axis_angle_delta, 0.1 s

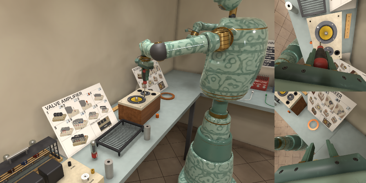R 405 -390 394, 24 38 -89, 83 -55 -1, 40. L 454 250 297, 1 0 -100, 93 -36 1, 29. Base. Camera -181 1318 735, 50 -77 -40, -84 -55 0

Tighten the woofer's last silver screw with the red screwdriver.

right position: 0.0 0.0 0.0
left position: 0.0 0.0 0.0; rotation: -0.01 0.02 1.00 30.0; gripper: 0.0
base: 0.0 0.0 0.0
